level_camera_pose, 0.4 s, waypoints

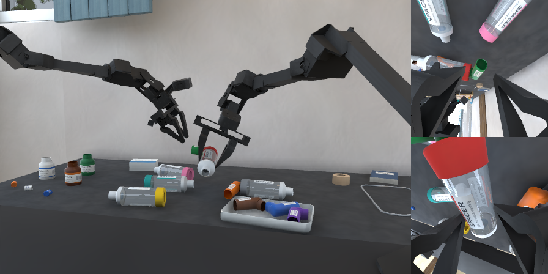R 8 174 862, -39 92 -7, 92 39 -1, 42. L -60 118 957, 60 80 5, 17 -18 97, 44. Camera 1060, 0 12 99, 100 -1 0
R502543465461592493592539499042 L485529489560580505517482597044

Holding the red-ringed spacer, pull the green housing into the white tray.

R501544464460591490591540505032
